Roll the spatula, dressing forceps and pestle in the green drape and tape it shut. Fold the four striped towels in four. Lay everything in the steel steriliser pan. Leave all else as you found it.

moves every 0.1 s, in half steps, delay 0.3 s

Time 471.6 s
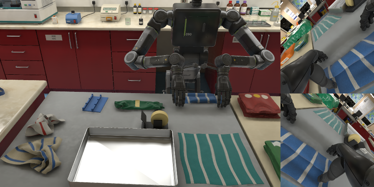C530 R558675533500600498503498400087t515494624i521596626m504595625r487596622l472596606e492644600 L610675530499600498509503600087t516506624i521404625m504405625r487404622l472405607e687637585

R498504508 L502504508m500497500
R498504508t499497499i500503499m500504500r500504500l500503498 L502504508t499503498i500497499m500495500r500496500l499496498
R499504509 L502502508t499502499m500497500
R499506509t499496499i500504499m501504500r500504500l499503498 L502502508t498504498i500496499m500496500r500496500l500496498
R498504508 L502502508
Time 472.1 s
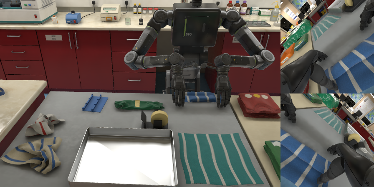C530 R558675534500600498502498400096t516489623i521602625m503601625r487602622l472601604e491644601 L610675532499600498509502600096t516511623i521398625m504399625r487398622l472400605e687637585

R498504508t499499499m500502500 L500504507t498502499
Lt498499500
R498504503t498502500 Lt498496501
Lt499495502
Rt497503501 Lt499493502
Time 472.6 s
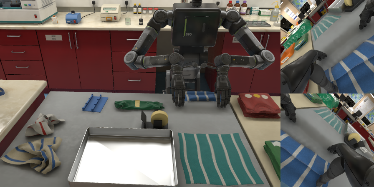C530 R558675536500600498502498400096t516484622i521606624m504606626r487607622l472601604e491645602 L611675533499600497509503600096t516515621i521394624m504394625r487393622l472396602e688637586

R499504502 Lt499492502
Rt497504501 Lt499493501
Rt497504502m500499500 Lt499496501
hold
Rt497504502
Rt497505501
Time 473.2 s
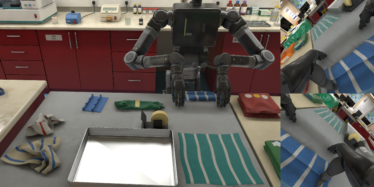C530 R558675536500600498502498400096t516486622i521606624m504607625r487607622l472601604e491645602 L611675534499600498509502600096t516509623i521394624m504394625r487393622l472396602e688637586

hold
Rt497506501
Rt498506502m501499500 Lt498498500
hold
Rm500501500
